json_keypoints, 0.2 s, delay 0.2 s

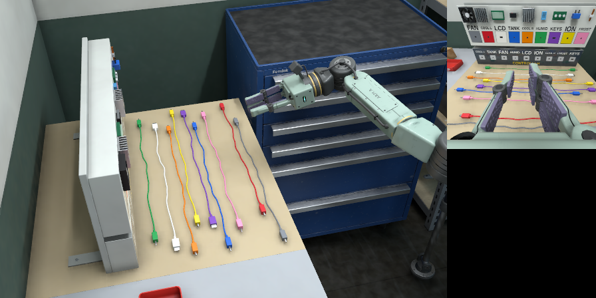R 821 82 198, 93 27 -24, 27 -96 0, 24. Base. Camera 855 1159 914, 4 -78 -62, -100 -3 -3
{"arm": {"points": [709.0, 49.9, 226.6, 814.9, 103.1, 197.6, 827.0, 60.4, 197.6]}, "base": [0.0, 0.0, 0.000]}

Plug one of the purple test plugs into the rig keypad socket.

{"arm": {"points": [708.8, 49.8, 226.8, 814.7, 103.0, 197.6, 826.9, 60.3, 197.6]}, "base": [30.6, -20.1, -0.002]}
